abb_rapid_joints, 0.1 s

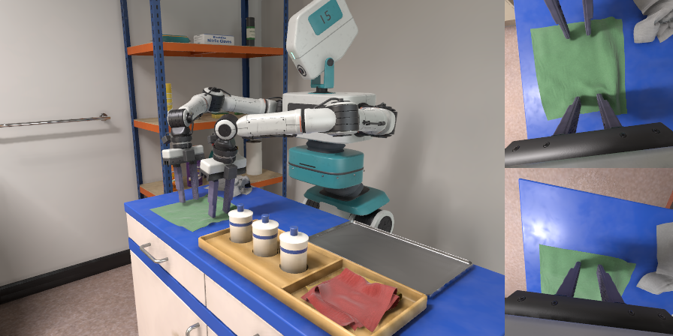R joints 103 19 -111 65 -65 76 -52, 577 -110 23, 0 14 -99, -100 -4 0, 40. L joints 98 18 -101 66 -72 76 -42, 569 60 23, 1 -21 -98, -100 -3 0, 40. Torso joints 219. Base. Camera 1114 934 404, -59 -77 -24, -79 61 -1
T_ROB_R: MoveAbsJ [103.4,19.4,-111.4,64.5,-64.9,75.8,-52.2], vmax, fine, tool0;
T_ROB_R: g_MoveTo 39.6;
T_ROB_L: MoveAbsJ [98.0,18.1,-101.0,66.3,-71.6,76.5,-42.5], vmax, fine, tool0;
T_ROB_L: g_MoveTo 39.7;
Set_torso [219.4];
Set_base [0.0,0.0,0.0];

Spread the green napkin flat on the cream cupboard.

T_ROB_R: MoveAbsJ [102.6,19.2,-111.4,63.9,-64.8,75.5,-52.5], vmax, fine, tool0;
T_ROB_L: MoveAbsJ [97.4,17.9,-101.2,66.2,-71.9,75.9,-42.4], vmax, fine, tool0;
Set_base [0.1,0.0,0.0];
